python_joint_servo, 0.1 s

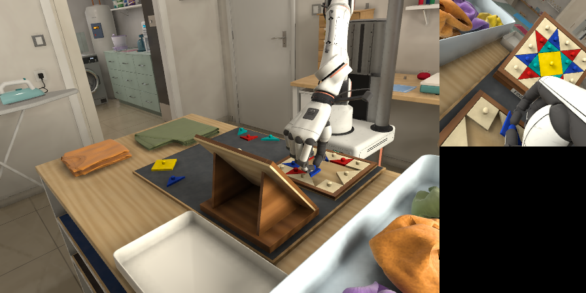R joints -32 6 115 -42 34 42, 570 268 52, 0 -1 -100, 99 10 0, 1, tips 24 49 154, 26 80 157, 9 63 95, -14 59 84, -30 58 76. Torso joints 372. Base. Camera 1250 775 510, -53 -75 -40, -79 61 -10
arm.servo_j([-0.553, 0.098, 2.010, -0.728, 0.597, 0.728])
arm.gripper.move(0.001)
arm.move_thumb(0.024, 0.049, 0.154)
arm.move_index(0.026, 0.080, 0.157)
arm.move_middle(0.009, 0.063, 0.095)
arm.move_ring(-0.014, 0.059, 0.084)
arm.move_little(-0.030, 0.058, 0.076)
torso.move(0.372)
base.move(0.000, 0.000, 0.000)

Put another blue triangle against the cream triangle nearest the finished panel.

arm.servo_j([-0.576, 0.111, 2.009, -0.744, 0.595, 0.770])
arm.gripper.move(0.000)
arm.move_thumb(0.025, 0.052, 0.153)
arm.move_index(0.026, 0.078, 0.155)
arm.move_ring(-0.015, 0.060, 0.083)
arm.move_little(-0.030, 0.057, 0.076)
